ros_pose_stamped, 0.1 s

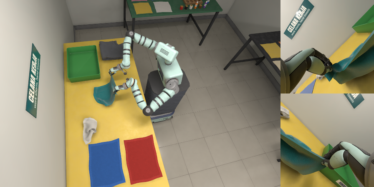R 597 -100 167, 34 -3 -94, 94 -6 34, 0, tips 13 32 104, 19 41 105, 3 40 106. L 594 105 169, 42 3 -90, -90 -6 -43, 0, tips 11 -34 104, 18 -45 104, 3 -44 107. Base. Camera 671 890 1532, -20 -46 -87, -97 24 9
right_pose: {position: {x: 0.5968, y: -0.0999, z: 0.1670}, orientation: {x: 0.720, y: 0.672, z: 0.118, w: 0.128}}
right_gripper: {position: 0.0000}
right_thumb: {thumb_x: 0.0129, thumb_y: 0.0322, thumb_z: 0.1041}
right_index: {index_x: 0.0185, index_y: 0.0409, index_z: 0.1052}
right_middle: {middle_x: 0.0032, middle_y: 0.0397, middle_z: 0.1061}
left_pose: {position: {x: 0.5945, y: 0.1048, z: 0.1687}, orientation: {x: -0.713, y: 0.667, z: -0.148, w: 0.161}}
left_gripper: {position: 0.0000}
left_thumb: {thumb_x: 0.0112, thumb_y: -0.0336, thumb_z: 0.1039}
left_index: {index_x: 0.0180, index_y: -0.0451, index_z: 0.1044}
left_middle: {middle_x: 0.0031, middle_y: -0.0445, middle_z: 0.1066}
base: {forward: 0.0000, left: 0.0000, turn_left: 0.000}

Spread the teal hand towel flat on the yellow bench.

right_pose: {position: {x: 0.5967, y: -0.0996, z: 0.1670}, orientation: {x: 0.719, y: 0.672, z: 0.118, w: 0.128}}
right_gripper: {position: 0.0003}
right_thumb: {thumb_x: 0.0194, thumb_y: 0.0724, thumb_z: 0.0764}
right_index: {index_x: 0.0124, index_y: 0.0113, index_z: 0.0853}
right_middle: {middle_x: 0.0050, middle_y: 0.0240, middle_z: 0.0949}
left_pose: {position: {x: 0.5953, y: 0.1041, z: 0.1679}, orientation: {x: -0.713, y: 0.667, z: -0.148, w: 0.161}}
left_thumb: {thumb_x: 0.0195, thumb_y: -0.0731, thumb_z: 0.0762}
left_index: {index_x: 0.0162, index_y: -0.0200, index_z: 0.0892}
left_middle: {middle_x: 0.0047, middle_y: -0.0264, middle_z: 0.0951}
